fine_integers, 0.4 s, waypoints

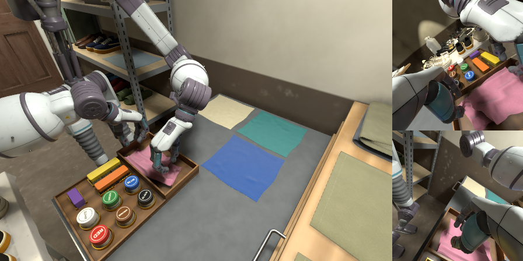R 304 -68 108, -5 -8 -100, 20 98 -9, 25, tips 21 35 153, 30 80 154, 6 81 155. L 493 -90 102, 1 -5 -100, 20 98 -5, 25, tips 21 -35 153, 30 -81 154, 6 -80 155. Base. Camera 804 -412 606, -39 66 -64, 87 50 -2
30410,-6817,10759,-3148,-30845,1359,2499,2140,3534,15320,2988,8046,15447,584,8101,15465,49312,-8959,10240,3140,31127,-754,2492,2133,-3534,15293,3000,-8082,15448,584,-8050,15486,0,0,0

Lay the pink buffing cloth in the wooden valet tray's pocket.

30359,-6626,11352,-3146,-30867,1300,2549,2136,3548,15320,2991,8039,15449,586,8126,15476,49503,-8851,10826,3153,31142,-724,2557,2122,-3508,15296,2999,-8214,15529,622,-8075,15497,-14,-1,-3
